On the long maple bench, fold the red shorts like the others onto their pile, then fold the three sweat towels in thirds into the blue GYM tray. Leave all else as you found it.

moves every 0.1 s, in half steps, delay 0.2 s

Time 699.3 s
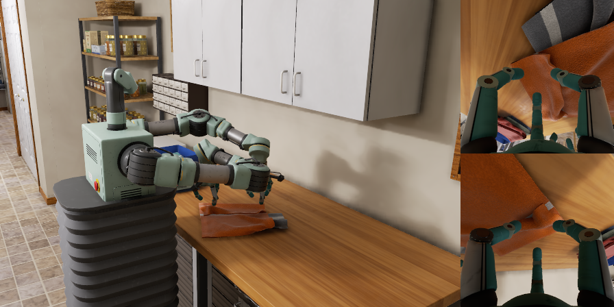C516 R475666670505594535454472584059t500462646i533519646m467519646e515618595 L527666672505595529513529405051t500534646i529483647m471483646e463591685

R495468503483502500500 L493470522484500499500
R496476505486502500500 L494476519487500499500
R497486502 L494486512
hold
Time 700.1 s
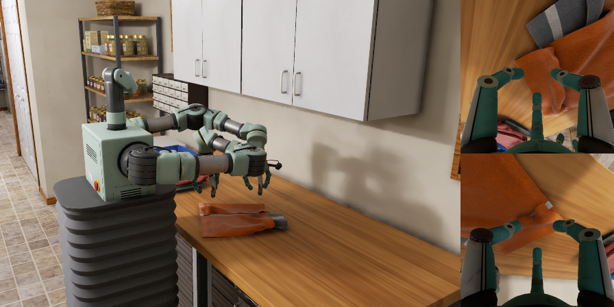C516 R475659670506598519456486589059t500462646i533519646m467519646e513607604 L526659676506599515512514402051t500534646i529483647m471483646e458587696

R500498500 L497498500
hold
hold
hold
hold
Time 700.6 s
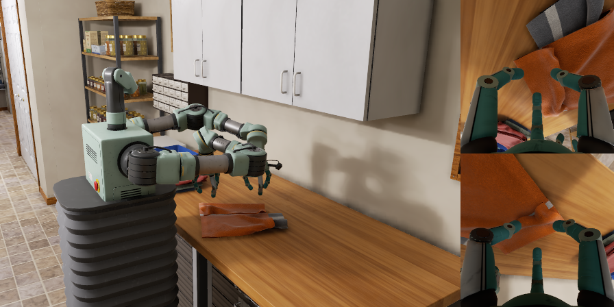C516 R475659670506598519456486589059t500462646i533519646m467519646e513607604 L526659676506599515512514402051t500534646i529483647m471483646e458587695

B500501499
R497498500 L497498502 B500502497
R496498501500498500500 L495498506500498500500 B499503494
R497498502499496498500 L495498511500496500500 B499504492
R497498502499494498500 L494496512500496500500 B499506490
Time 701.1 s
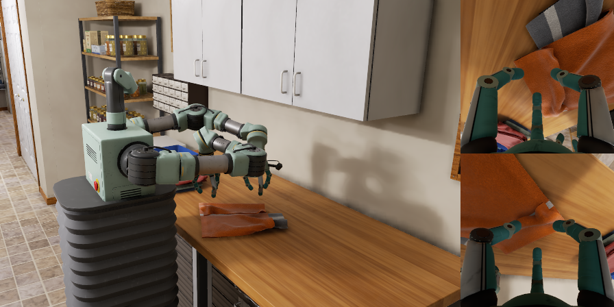C516 R475659670506598519457485589059t500462646i533519646m467519646e513607604 L526659676506599515512514402051t500534646i529483647m471483646e459587695

R496498505500494500500 L495496513500494500500 B499507489
R496498505500494500500 L494498516500494500500 B498508487
R496498505500494500500 L494498519500492500500 B498509484
R496498505500492500500 L492498520500492500500 B498510482
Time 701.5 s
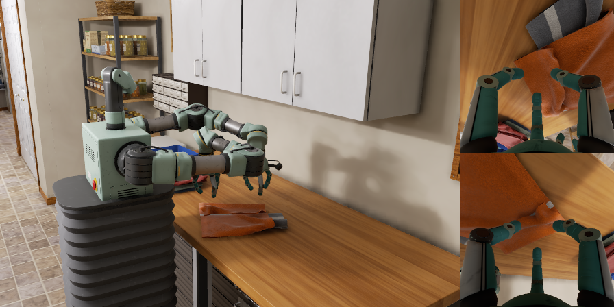C516 R475659670506598519456486589059t500462646i533519646m467519646e511607602 L526659676506599515512514402051t500534646i529483647m471483646e459587696

R495498506500490500500 L492496520500492500500 B498510481
R495498506500490500500 L493496522500492500500 B497511480
R496496505500490500500 L493496522500490500500 B497512479
R496496505500490500500 L493498525499490498500 B497513478
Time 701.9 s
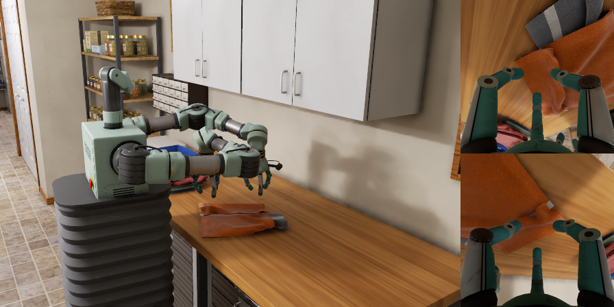C516 R475659670506598519457486589059t500462646i533519646m467519646e508607600 L526659676506599515512514402051t500534646i529483647m471483646e460587698

R496498508500490500500 L491498526499490498500 B498513477
R496498508500490500500 L492498527500490500500 B497514477
R496498508500490500500 L492498527500488500500 B497514477
R496498508500488500500 L492496527502488499500 B497514476
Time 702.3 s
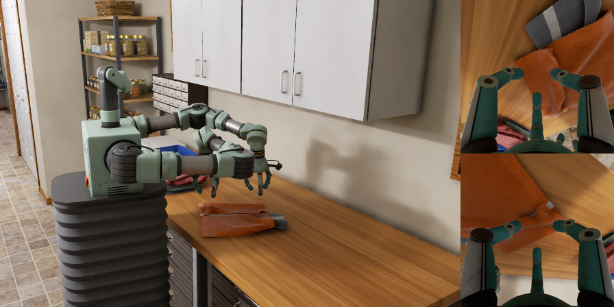C516 R475659669506598519457486589059t500462646i533519646m467519646e503606597 L526659676506599515511514402051t500534646i529483647m471483646e461587701

R496498508502488499500 L491496526502488499500 B498513476
R497498507502490499500 L493498525500490500500 B497513476
R498498504500490500500 L496498525500490500500e498514514 B497513477
R496498505500490500500 L494498523500490500500 B497513478
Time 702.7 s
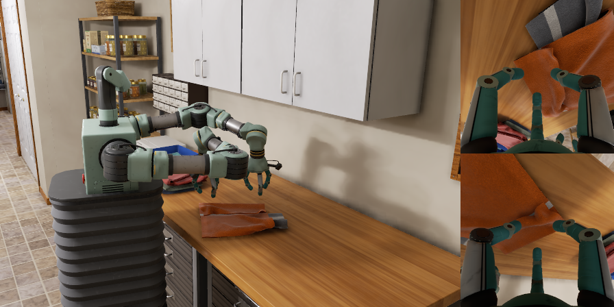C516 R475659670506598519456486589059t500462646i533519646m467519646e498606594 L526659676506599515512514402051t500534646i529483647m471483646e463586703

R497496507500490500500 L492496523500490500500 B498512479
R497496507500490500500 L493498525500490500500 B498511480
R496498505500492500500 L493498522500492500500 B498511481
R497498502500492500500 L495498518500492500500 B498510483
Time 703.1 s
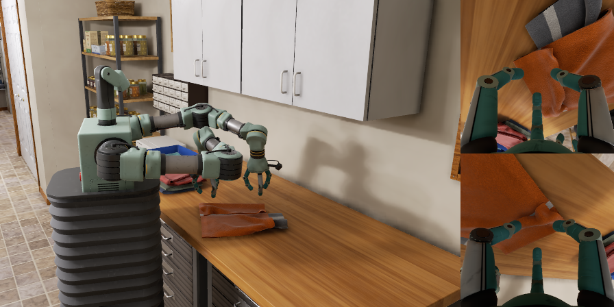C516 R475659670506598519456486589059t500462646i533519646m467519646e493606592 L526659676506599515512514402051t500534646i529483647m471483646e464587706

R497498502500494500500 L494496516500492500500 B498509485
R497498502500494500500 L496496515 B498508487
R497498502500494500500 L494498512500494500500 B498507488
R497498502 L495498511 B499505490
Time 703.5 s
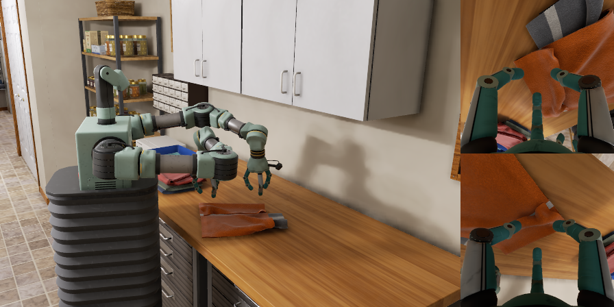C516 R475659670506598519457486589059t500462646i533519646m467519646e489606591 L526659676506599515512514402051t500534646i529483647m471483646e466587708

R497496502500496500500 L496498508500496500500 B499504492
B499503495
L497496502 B500502497
L496496501
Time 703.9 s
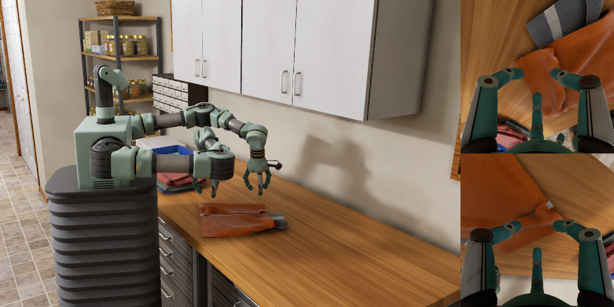C516 R475659670506598519456486589059t500462646i533519646m467519646e486606591 L526659676506599515512514402051t500534646i529483647m471483646e467587710

hold
hold
hold
R496498515496504501500t500501500i499499500 L491498509497502500500
R496500532492510503500t500504500i496498500m503498500 L489498520494504502500
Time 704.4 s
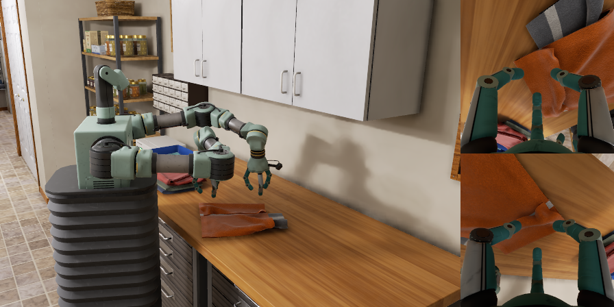C516 R475659670506598519456486589059t500462646i533519646m467519646e486606591 L526659676506599515512514402051t500534646i529483647m471483646e467587710

R496504557486518505500 L485504537488506504500
R494510572483524507500t500504500m503498500 L483510546485506506500
R495516577480526507500t500504499i494496498m506497499 L483516553483508507500
R495522574480528507500t500501500i499500500m501499500 L485522552483508507500
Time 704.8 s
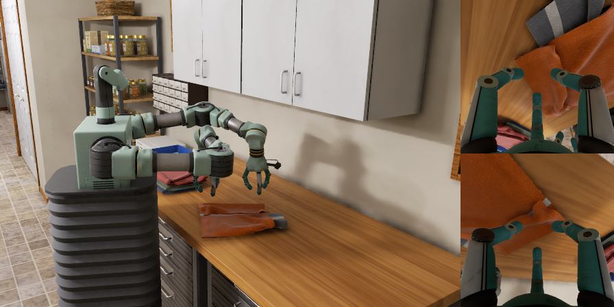C516 R475659675505599514462489592054t500465646i530517646m469518646e485605598 L525659679505599511510511401051t500534646i529483647m471483646e466587715

R497526566482528505500t500505499i493496498m507496499 L487526551485508506500
R498532560483526504500t500499501i502501501m499501501 L489532547485506503500
R501542553487524502500i502501501 L490542546487504502500
R502552548490522500500 L492552545490502502500
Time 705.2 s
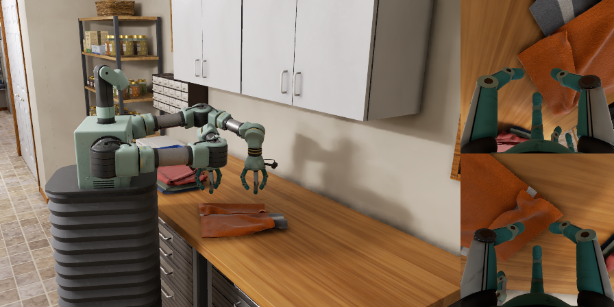C516 R474663687502600502477499597047t500468646i527515646m472516646e479604619 L522663688502600501505501400051t500534646i529483647m471483646e462592726

R502552538494518499500 L496550539494500502500
R501542526496514498500 L498542528496500501500
R501522512499508498500 L498522514
R498508501 L497508502
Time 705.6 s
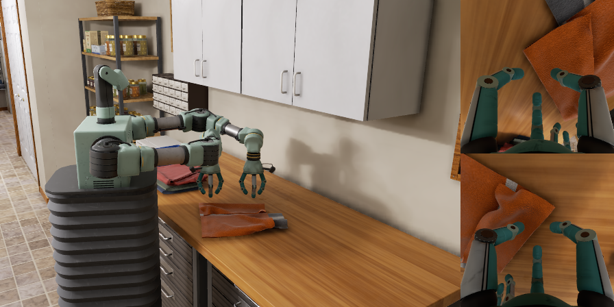C516 R474673699500600492494508599049t500467647i528516647m472517647e472608633 L521673698500600492503492400051t500534646i529483647m471483646e459599734

hold
hold
hold
hold
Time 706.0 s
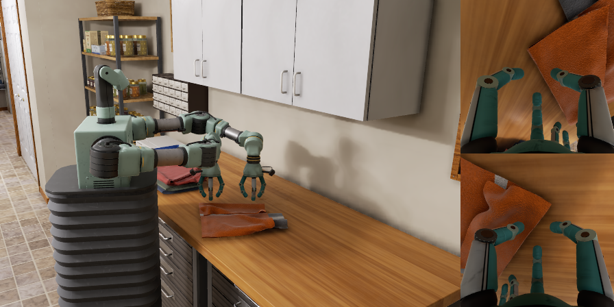C516 R475676700500600491497509600049t500467647i528516647m472517647e470611635 L521676700500600491503491400051t500534646i529483647m471483646e459601735

hold
hold
R497496495 L498496497
hold
hold
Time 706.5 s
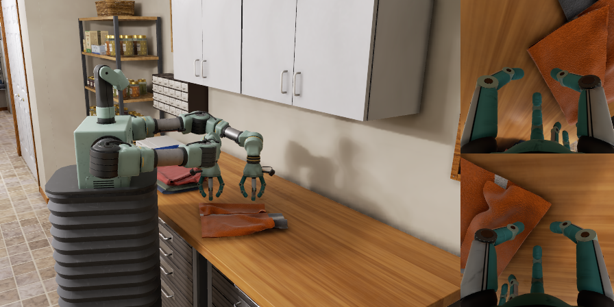C516 R475676700500600491497509600049t500467647i528516647m472517647e470611635 L521676700500600491503491400051t500534646i529483647m471483646e459601735

hold
hold
R498502497500502500500 L498500497
R497506495 L497506495
R495514493500502500500 L497514492499502498500
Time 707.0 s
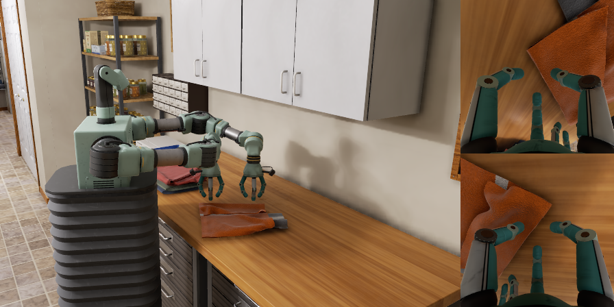C516 R475676700500600491497509600049t500467647i528516647m472517647e470610635 L521676700500600491503491400051t500534646i529483647m471483646e459601734

R497520492500504500500 L497520492
R497524492 L497524492502504499500
R497524492500504500500 L498524494
R497522492502504499500 L498522494
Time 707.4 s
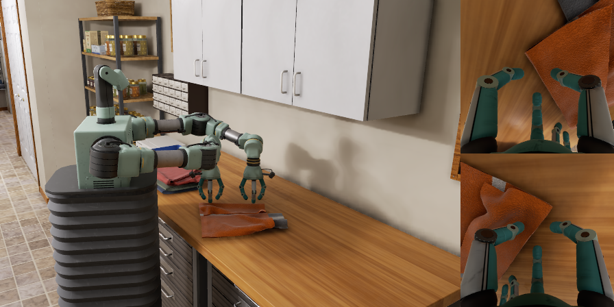C516 R474679700500600491499509600049t500467647i528516647m472517647e470612635 L521679699500600491502491400051t500534646i529483647m471483646e459603734

R496522491502506499500 L498522494499502498500
R497518492 L497518492
R498512494 L497512492500502500500
R497506495 L498504494
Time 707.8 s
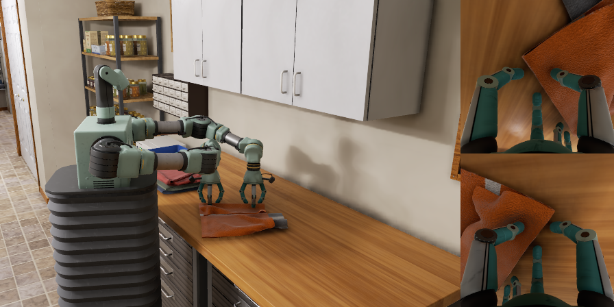C516 R474684699500600492502508600049t500467647i528516647m472517647e470616634 L522684698500600491500491400051t500534646i529483647m471483646e460606733

hold
hold
hold
R498498494497500500500t500505500i496498500m504497500 L497498495499500498500t500496500i496502500m503502500
R499498491 L497498492497500500500
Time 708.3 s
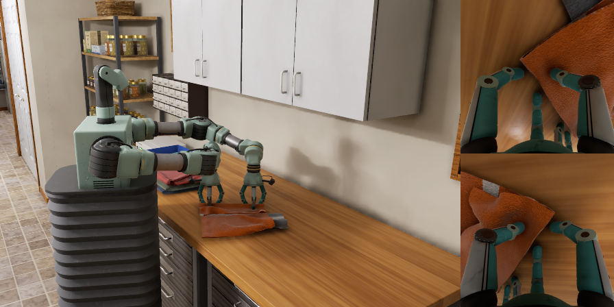C516 R474686698500600491503509600049t500468646i528516647m472517647e470617633 L522686698500600491499491400050t500533646i529483647m471483646e460607732

R498500490497502500500i496498500 L496498491t500496500i496502500m503502500
R498500490497502500500t500505500i496497500m504498500 L496498491497500500500t500496500i496503500m503502500
R498500490496500501500t500505500i496497500m504498500 L498500490496500501500t500496500i496503500m503502500
R498500490t500504500i496497500m504498500 L498500490496500501500t500496500i496503500m503502500
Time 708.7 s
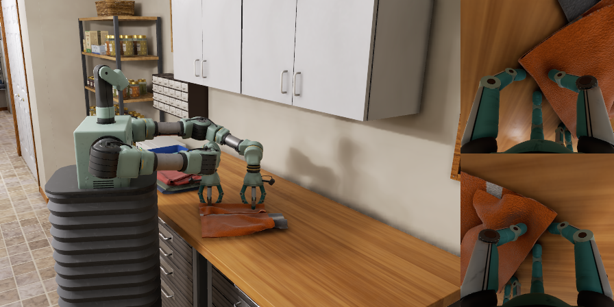C516 R474686697500599490503510599041t500472646i525514647m475514647e470617634 L522686697500599490499490401043t500529646i526485646m474485646e460607732

R498500490497500500500t500504500i496498500m504498500 L498498490496500501500t500496500i496502500m503502500
R498500490497500500500t500504500i496498500m504498500 L496498491t500497501i496502500m503502500
R499500488496500501500t500504500i496498500m504497500 L496498491497500500500t500497501i496502500m503502500
R499500488496500501500t500504500i496498500m504497500 L498500490497502500500t500497501i496502500m503502500
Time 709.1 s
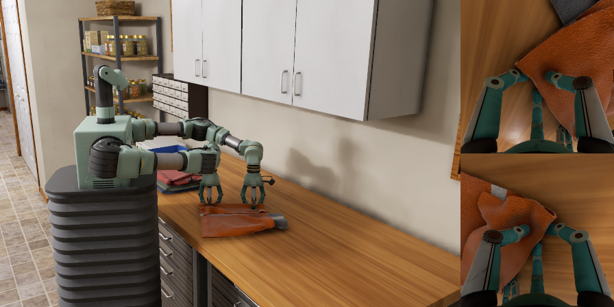C516 R474686696500599487503513599031t500477646i521512646m479512647e470616634 L522686695500599487499487401034t500524646i521488646m477487646e460608732

R498500487496500501500t500504500i496497500m504497500 L498500490496502501500t500496500i496502500m503502500
R496500488t500504501i496497500m504497500 L498500490496500501500t500496500i496503500m504502500
R498502487497500500500t500504501i496497500m505497500 L498500490496500501500t500496500i496503500
R499502488496500501500t500504501i496497500m505497500 L496500488t500496500i496503500m504502500
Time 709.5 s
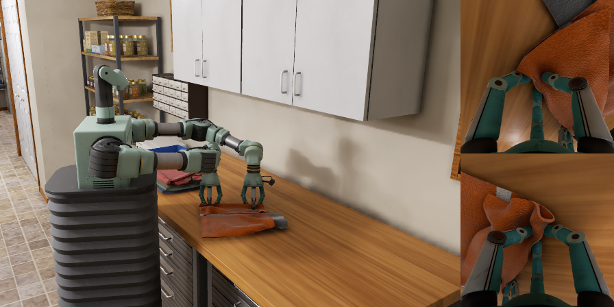C516 R474686694500599484503516599021t500483646i516510647m484510647e470616634 L522686694500599484499484401024t500518646i516490647m481489646e460609732

R498502487496500501500t500505500i495496500m506497500 L496500488497500500500t500496500i496503500
R498504487496500501500t500506499i494496499m502498499 L496500488497500500500t500496500i495503500m504503500
Rt500507499i493496499 L497502492497500500500t500496501i495503500m504503500
Rt500502499i494496499 L498502494t500496500i494503499m504504500
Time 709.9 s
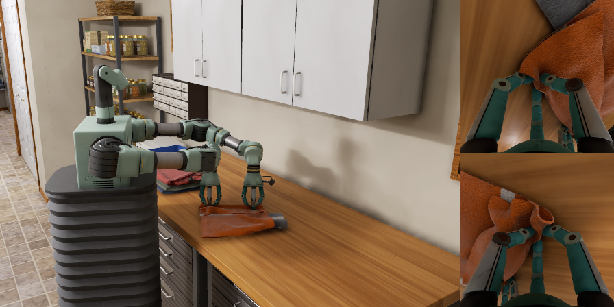C516 R474685693500598482503518598016t500486648i515509648m485509648e470615634 L521686692500598482499482402017t500514646i514492647m483489647e460609732

Ri494496499 Lt500495500i494504499m500502500
Rt500506497i493495496m506494497 Lt500493499i493504499
Rt500515493i484490489m516489491 Lt500498499i493504499
Rt500522488i475486481m525484483 Lt500494497i492505496m506505497
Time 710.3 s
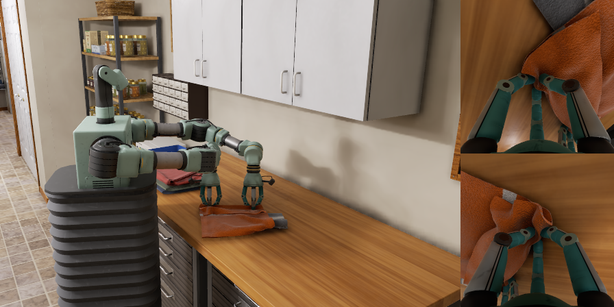C516 R474685692500598481503519598013t500487647i511506648m485511647e470615634 L521686692500598481499481402013t500512647i510494648m484489648e460609732

Rt500524486i473485479m527482480 Lt500486492i482511488m518511491
Rm526483481 Lt500478487i474516479m527516483
Lt500476485i472517476m529518480
Lt500477486i472517477
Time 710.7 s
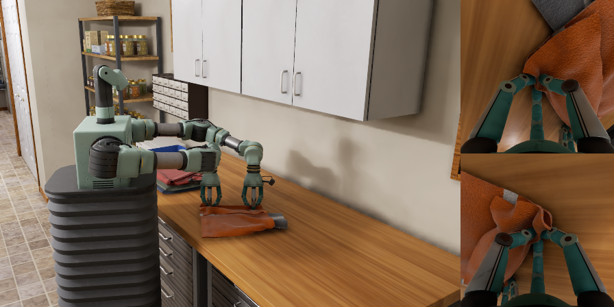C516 R475686692500598481503519598008t500490646i509506647m488509646e470615634 L521686691500598481499481402010t500510647i508494648m484490647e460609732

Lm524516482
hold
R495500496 L499500498
R495490493503498500500 L498490494m524516483
R498478487508498501500 L495478489
R498462480513496501500 L495460482503498498500
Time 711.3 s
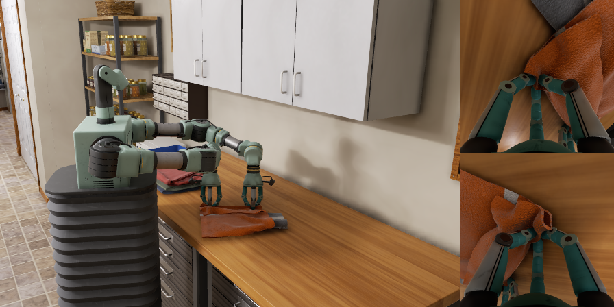C516 R475686692500598481503519598007t500490646i508507647m488508646e470615634 L521686691500598481499481402006t500510647i508495648m488491645e460610732

R498448472516494501500 L493444476505496497500
R498440470516494501500 L494436470507494495500
R497440468517494500500 L494436467511494495500
R498444465520496501500 L496440466515496494500
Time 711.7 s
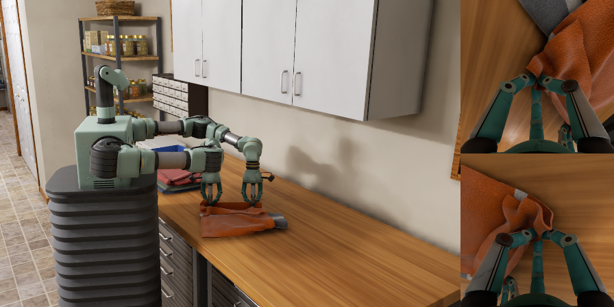C516 R475680689500599487500513599007t500490646i508507647m488508646e475613626 L521680689501598482500482402006t500509646i508495648m489491645e460606733

R497444461523498501500 L495442465523496494500
R498446455524500500500 L497442461526498492500
R498448452524500500500 L496446456529498492500
R497456451527500501500 L496452456530498494500
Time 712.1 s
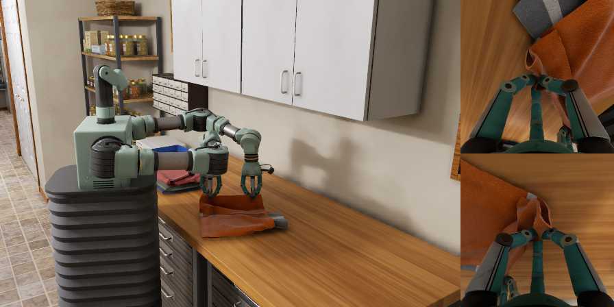C516 R475670684500600500498500600007t500491646i508507647m488508646e481609613 L520670684505600491502491400006t500509646i508495648m489491645e461597730

R494466453529500499500 L496462459531498495500
R495474455532500500500 L497470461533498494500
R496478456532500500500 L497476461536496492500
R497484458534500500500 L498482462539496493500
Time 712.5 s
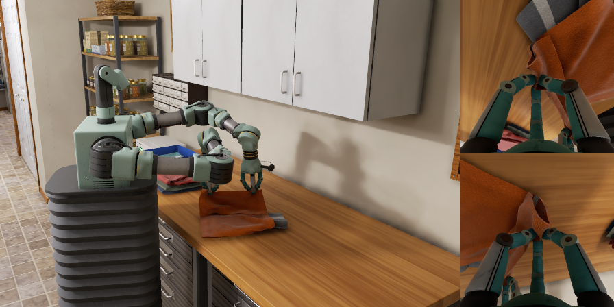C516 R475661675500598518498482598007t500491646i508508647m489508646e485611596 L520661676508599511503510401006t500509646i508495648m489491645e465587718

R495488462532500500500 L498484465537496494500
R495492469527500501500 L497490471531496495500
R497494478520500501500 L496494481524496496500
R498498490512500499500 L497498492
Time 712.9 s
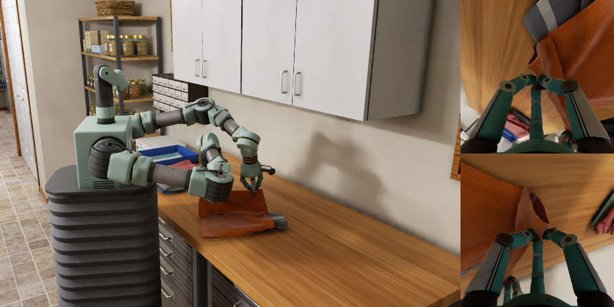C516 R475658667501591541498459591006t500491646i508508647m489508646e485619578 L520657669512592536507536407005t500509646i508494648m489491645e468581700

hold
hold
R495498503
hold
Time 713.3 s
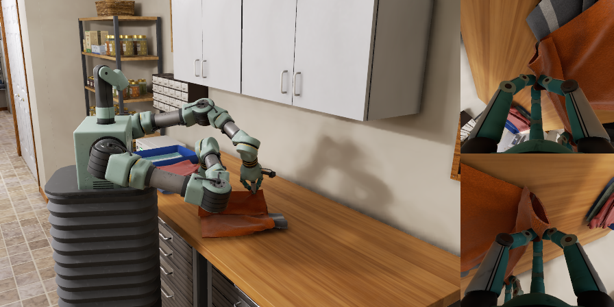C516 R475658665501588547498453588006t500491646i508508647m489508646e483624571 L520657667512589544509543410005t500509646i508494648m489491645e468581692

hold
hold
L497496500
hold
